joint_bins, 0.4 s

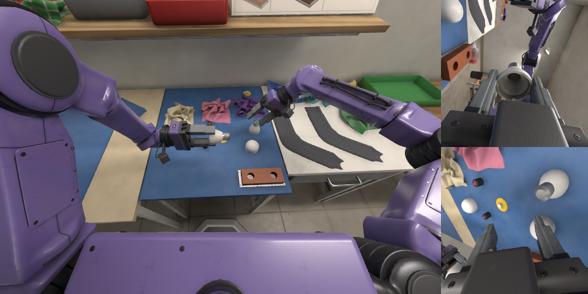R joints 102 52 76 93 -32 -76 52, 543 -146 121, 0 58 -81, 0 -81 -58, 60. L joints 144 -8 -1 125 136 -118 -31, 401 28 190, 0 -100 0, 0 0 100, 52. Torso joints 625. Base. Head 0 57. Camera 120 0 567, 54 0 -84, 0 -100 0

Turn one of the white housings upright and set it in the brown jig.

145 97 107 109 111 104 155 163 128 128 128 128 128 128 128 132 128 128 128 128 128 128
